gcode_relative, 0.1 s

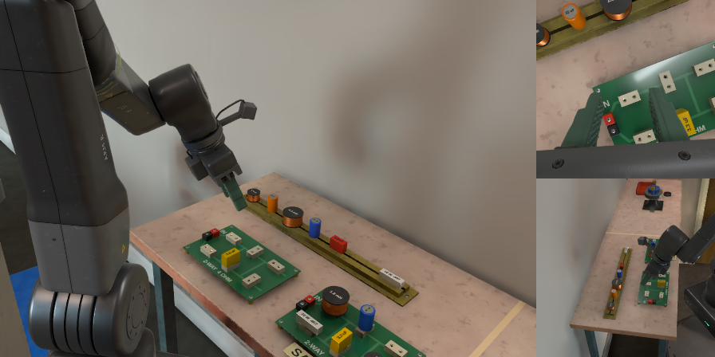R 378 -100 109, 25 -31 -92, -78 -63 0, 43. Camera -365 -304 563, 86 16 -47, 21 -98 4

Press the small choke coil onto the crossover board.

G91 G1 X20.4 Y3.5 Z-2.1 A-0.1 B-0.4 C-3.8 S42.9
